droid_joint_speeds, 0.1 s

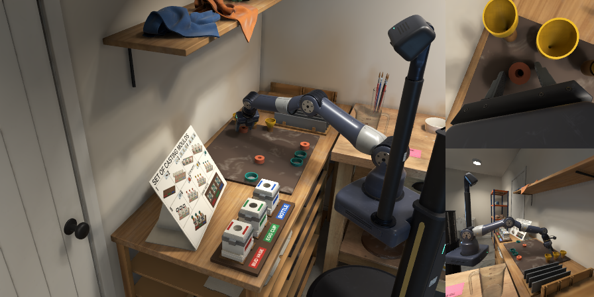R joints -13 77 22 -17 57 38, 820 126 37, 46 -14 -88, -31 -95 0, 63. Torso joints 511. Base. Camera -743 1324 1050, 72 -49 -50, -57 -82 -1

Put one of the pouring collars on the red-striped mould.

[0.00, 0.02, -0.05, 0.00, 0.04, -0.01, 0.80, 0.000, 0.000, 0.000, 0.00]
